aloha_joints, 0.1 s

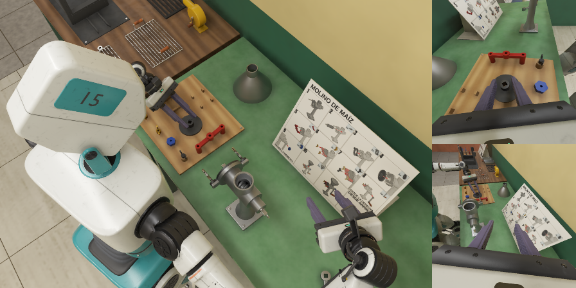R joints -29 71 76 97 -60 104 -41, 341 -468 1157, 49 59 -64, 77 -64 0, 60. L joints 26 45 -34 101 -88 69 -59, 444 117 847, 6 -75 -66, -100 -9 0, 42. Torso joints 362. Base. Camera -42 -536 2096, 33 36 -88, 62 -78 -9
[0.453, 0.788, -0.585, 1.760, -1.541, 1.208, -1.025, 0.33, -0.511, 1.243, 1.328, 1.690, -1.043, 1.819, -0.722, 0.47, 0.362, 0.000, 0.000, 0.000]

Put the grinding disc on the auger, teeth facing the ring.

[0.440, 0.781, -0.591, 1.744, -1.548, 1.194, -1.046, 0.33, -0.511, 1.243, 1.328, 1.690, -1.043, 1.819, -0.723, 0.47, 0.362, 0.000, 0.000, 0.000]
